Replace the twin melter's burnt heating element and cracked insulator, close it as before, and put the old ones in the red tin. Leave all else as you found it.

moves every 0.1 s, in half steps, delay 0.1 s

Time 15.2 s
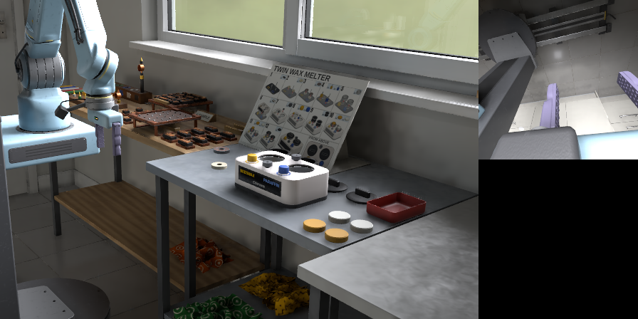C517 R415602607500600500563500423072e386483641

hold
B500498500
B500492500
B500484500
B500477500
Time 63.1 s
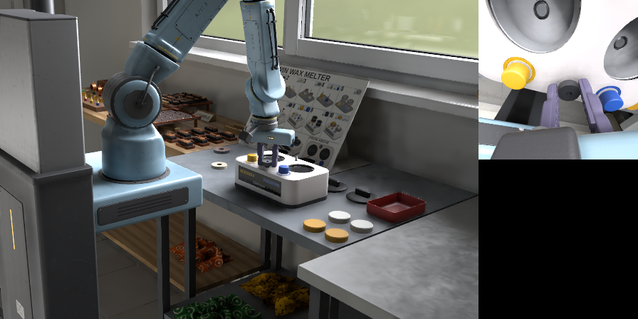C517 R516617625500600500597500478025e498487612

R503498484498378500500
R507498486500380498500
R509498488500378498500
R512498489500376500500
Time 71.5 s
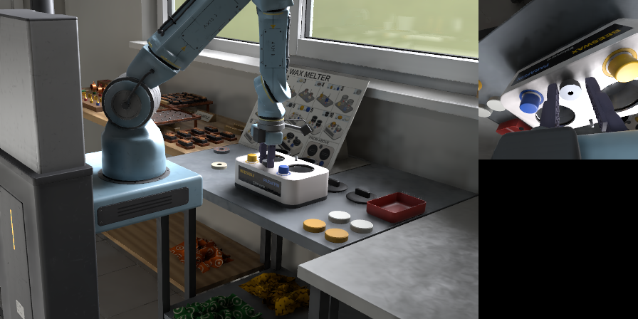C517 R520617621500600500469500595034e507491590

R486500501500612500500
R484500505500616500500
R486500507500620500500
R488500511500620500500
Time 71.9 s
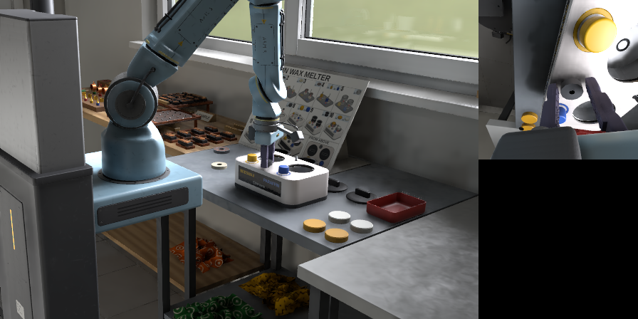C517 R517617621499600500559500581034e502488602

R491500514500620500500
R493500516500618500500
R497500516500618500500
R501500516500618500500
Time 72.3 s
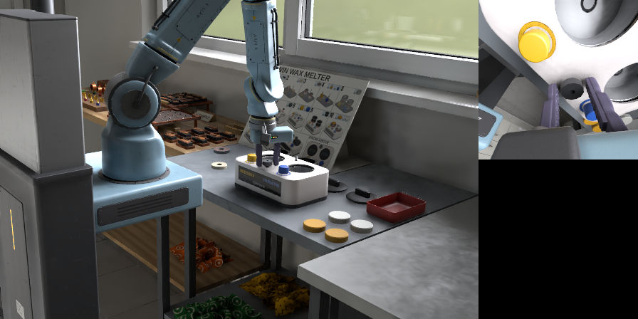C517 R515617624500600500600500504034e498487610

R507500516500620500500
R509500516500620502500
R511500514500620502500
R512500509500618502500
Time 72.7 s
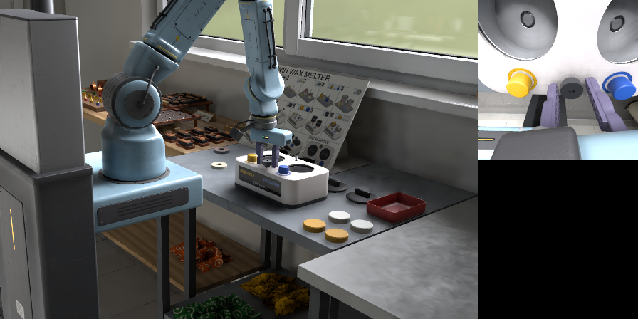C517 R516617627500600500565500424034e496487617

R516500505500618500500
R518500501500618500500
R516500499500618500500
R516500495500620502500
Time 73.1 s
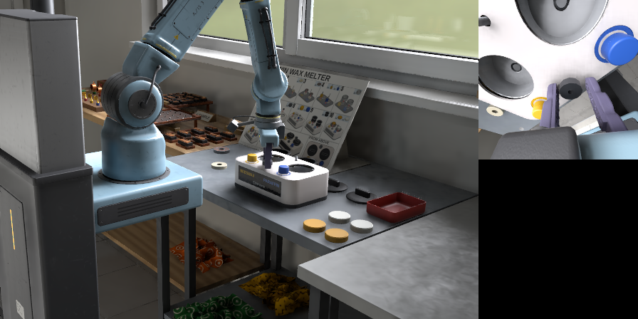C517 R519617628500600500493500400034e494488621

R514500491500618502500
R511500487500620500500
R509500486500620500500
R505500486500618500500
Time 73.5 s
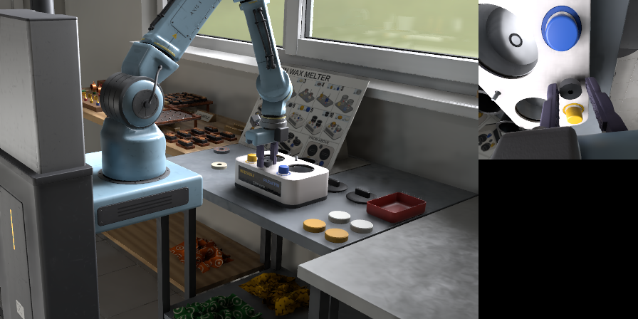C517 R522617626500600500417500444034e492490627

R503500484502618500500
R497500484502616500500
R493502484500620502500
R489500488500618502500
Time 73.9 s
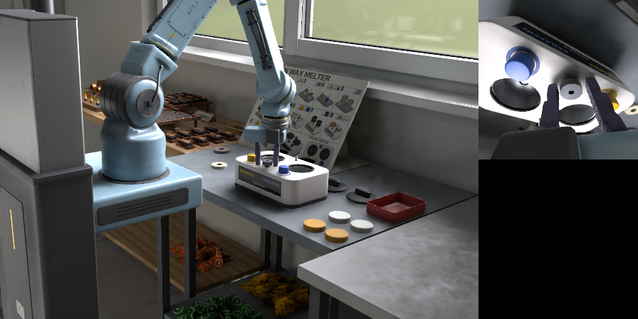C517 R523617623500600500404500529034e489492634

R492500492500588500500
R494500498500540500484
R498500504500478500500
R504500508500420500500
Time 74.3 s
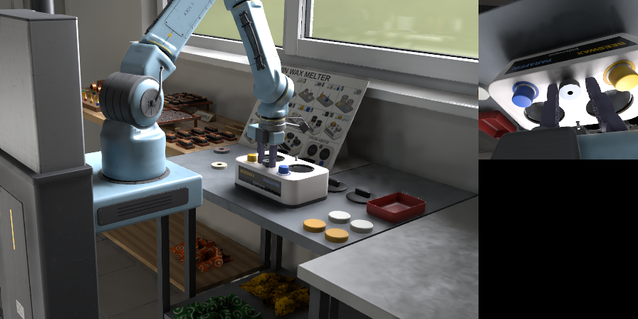C517 R521617621500600500440500580034e486494642

R507500512500388500500
R505500514500380498500
R501500514500380498500
R499500514500378500500
